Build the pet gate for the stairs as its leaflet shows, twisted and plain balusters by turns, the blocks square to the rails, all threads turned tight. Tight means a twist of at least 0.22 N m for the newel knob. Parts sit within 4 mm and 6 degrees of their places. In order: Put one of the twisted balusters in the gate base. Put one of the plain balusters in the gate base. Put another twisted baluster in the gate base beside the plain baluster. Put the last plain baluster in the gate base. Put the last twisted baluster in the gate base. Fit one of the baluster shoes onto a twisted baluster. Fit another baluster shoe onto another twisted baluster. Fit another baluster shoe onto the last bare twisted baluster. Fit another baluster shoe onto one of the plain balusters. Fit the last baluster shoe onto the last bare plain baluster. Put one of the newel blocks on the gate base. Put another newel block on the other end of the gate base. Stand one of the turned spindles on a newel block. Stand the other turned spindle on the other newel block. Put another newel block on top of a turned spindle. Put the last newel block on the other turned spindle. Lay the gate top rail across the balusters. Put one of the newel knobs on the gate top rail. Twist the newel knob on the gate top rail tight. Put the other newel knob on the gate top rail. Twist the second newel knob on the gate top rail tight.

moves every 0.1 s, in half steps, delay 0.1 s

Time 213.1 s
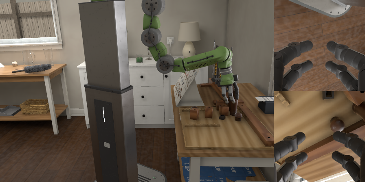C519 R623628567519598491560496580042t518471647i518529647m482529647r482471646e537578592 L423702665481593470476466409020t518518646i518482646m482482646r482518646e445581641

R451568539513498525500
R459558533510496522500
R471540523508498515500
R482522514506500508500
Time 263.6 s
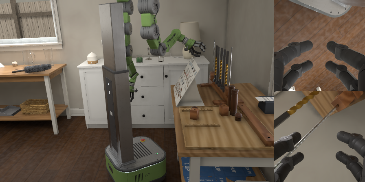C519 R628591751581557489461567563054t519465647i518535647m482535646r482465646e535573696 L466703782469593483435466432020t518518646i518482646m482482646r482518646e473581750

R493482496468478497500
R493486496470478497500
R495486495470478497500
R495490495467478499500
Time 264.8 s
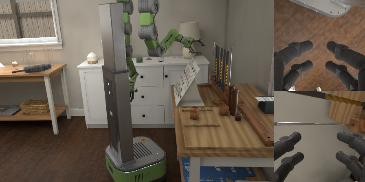C519 R626585749588547495452586482054t519465647i518535647m482535646r482465646e530573690 L466702782469593483435466432020t518518646i518482646m482482646r482518646e473581750

R497494497470476497500
R497494497468476497500
R497496495468478497500
R497496495470478497500
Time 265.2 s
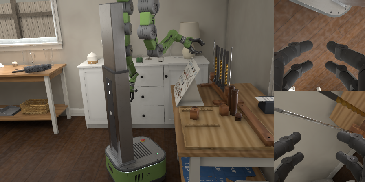C519 R626584749589545500460579454054t519465647i518535647m482535646r482465646e529573687 L466702782469593483435466432020t518518646i518482646m482482646r482518646e473581750

R499494496470478495500
R497494495468478495500
R497494495469476493500
R497492495469476493500
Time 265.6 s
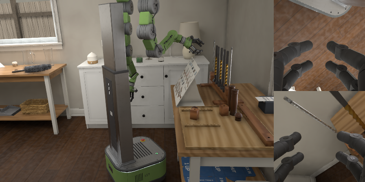C519 R625583749590543504471567431054t519465647i518535647m482535646r482465646e527574684 L466702782469593483435466432020t518518646i518482646m482482646r482518646e473581750

R495492495471478493500
R495494495471480493500
R497494495469478491500
R497492493469478491500
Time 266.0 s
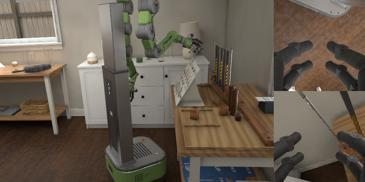C519 R625581748591540510487550415054t519465647i518535647m482535646r482465646e525574681 L466702782469593483435466432020t518518646i518482646m482482646r482518646e473581750

R497490493470480489500
R495492493470480489500
R495492493468480488500
R495492493468480488500
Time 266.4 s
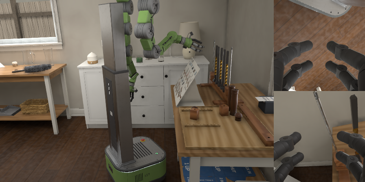C519 R624580747592536515505529405054t519465647i518535647m482535646r482465646e522573677 L466702782469593483435466432020t518518646i518482646m482482646r482518646e473581750

R497490493470480487500
R497490493470480487500
R496492491468480487500
R495492493469482485500
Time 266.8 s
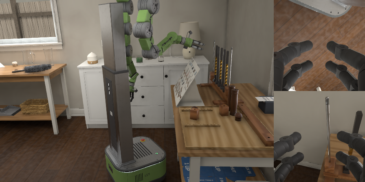C519 R624578746592531521521505402054t519465647i518535647m482535646r482465646e520573674 L466702782469593483435466432020t518518646i518482646m482482646r482518646e473581750

R495492493471482485500
R495490493471482485500
R494490492471484485500
R494492492475484486500
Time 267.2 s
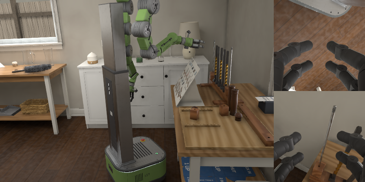C519 R623576745592527527533481408054t519465647i518535647m482535646r482465646e517572670 L466702782469593483435466432020t518518646i518482646m482482646r482518646e473581750

R495492495480488487500
R497496497488492491500
R498498498493496496500
hold
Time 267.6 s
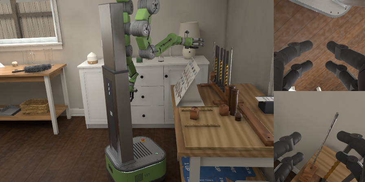C519 R622575744592523531538466414054t519465647i518535647m482535646r482465646e515572668 L466702782469593483435466432020t518518646i518482646m482482646r482518646e473581750

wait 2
R498498500
B499498500
B496494500
B492488500
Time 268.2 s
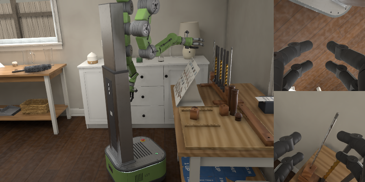C519 R622575744592524531538465414054t519465647i518535647m482535646r482465646e515572667 L466703782469593483435466432020t518518646i518482646m482482646r482518646e473581750

L499498496 B488481500
B485475500
B481469500
B477463499
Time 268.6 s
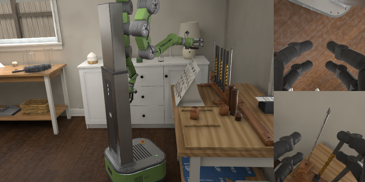C519 R621575736592524531538465414054t519465647i518535647m482535646r482465646e513572659 L465703774469593483435466432020t518518646i518482646m482482646r482518646e472581741

B474458499
B472453500
B469449500
B467446500
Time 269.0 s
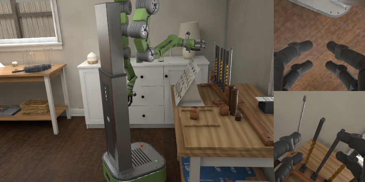C519 R619575715592524531538465414054t519465647i518535647m482535646r482465646e511572638 L463703753469593483435466433020t518518646i518482646m482482646r482518646e470581721

B465443499
B463441500
B462439500
B462438500
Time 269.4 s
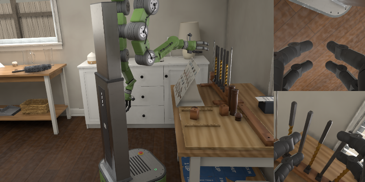C519 R616575687592524531538465414054t519465647i518535647m482535646r482465646e508572610 L460703725469593483435466433020t518518646i518482646m482482646r482518646e467581693

B462438499
B462438499
R500500500 B462439499
B463440500
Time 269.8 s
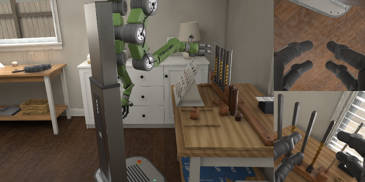C519 R613575655592524531537466414054t519465647i518535647m482535646r482465646e505572579 L457702694469593483434466433020t518518646i518482646m482482646r482518646e464581662

B465443500
B467446500
B469450499
B472455499
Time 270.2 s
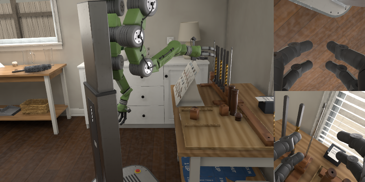C519 R610574626592524531537466414054t519465647i518535647m482535646r482465646e502572550 L454702665469594483434466433020t518518646i518482646m482482646r482518646e461581633

B475460500
B478464500
B482470500
B486476500
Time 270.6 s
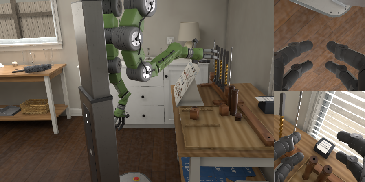C519 R608574605592524531537466414054t519465647i518535647m482535646r482465646e499572530 L451702644469594484434466433020t518518646i518482646m482482646r482518646e459581613

B489482500
B493488500
hold
hold
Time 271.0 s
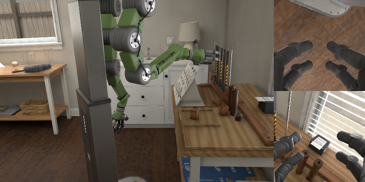C519 R607574595592524531537466414054t519465647i518535647m482535646r482465646e498572520 L450702634469594484434466433020t518518646i518482646m482482646r482518646e458581603

hold
hold
hold
hold
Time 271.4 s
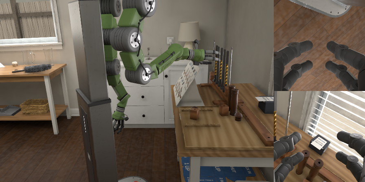C519 R607575597592524530537465414054t519465647i518535647m482535646r482465646e498572520 L450703635469593483434466433020t518518646i518482646m482482646r482518646e458581603

hold
R498504498e500506500 L500506500e500506500
R500516500e500518500 L500518500e500518500
R500532502e500532500 L500530500e500532498
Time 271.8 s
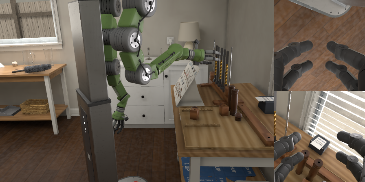C519 R607575596592524531537466414054t519465647i518535647m482535646r482465646e498572520 L450703635469593483434466433020t518518646i518482646m482482646r482518646e458581603

R500542502e500540500 L500542500e500540502
R498552500e498546500 L500552500e504546511
R498550498e498546500 L500550500e502544509
R498546498e500544500 L498546500e501544504
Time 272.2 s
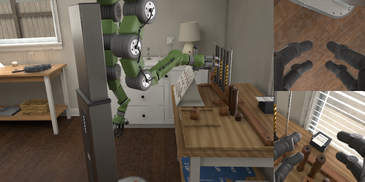C519 R607584596592524530537465414054t519465647i518535647m482535646r482465646e498580520 L451712635469593483434466433020t518518646i518482646m482482646r482518646e458589604

R500542498e500542500 L498544500e500544500
R500542500e500542500 L500542500e500544498
R498540500e500544500 L500542500e498544498
R498542500e500544500 L500544500e500544500
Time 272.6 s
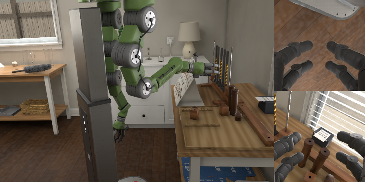C519 R607594596592524530537466414054t519465647i518535647m482535646r482465646e498589520 L450722635469593483434466433020t518518646i518482646m482482646r482518646e458599605

R500544500e500544500 L500544500e500544500
R500544498e500544500 L500542500e500544500
R498542498e500544500 L500542500e500542498
R498540500e500544500 L500542500e498542498
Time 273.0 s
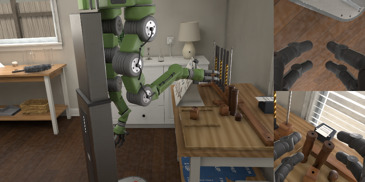C519 R607603596592524530537466414054t519465647i518535647m482535646r482465646e498599520 L450731635469593483434466433020t518518646i518482646m482482646r482518646e458608605

R498536500e500542500 L500536500e497542493
R500526500e502538502 L498528500e495538485
R500514498e502524500 L498514498e496522489
Le499506496
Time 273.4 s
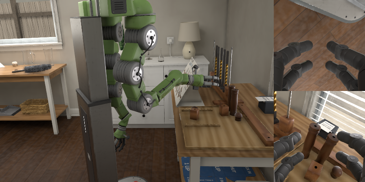C519 R607611596592524531537466414054t519465647i518535647m482535646r482465646e498608520 L450739635469593483434466433020t518518646i518482646m482482646r482518646e458617603

R498500500 L500500500
hold
hold
hold
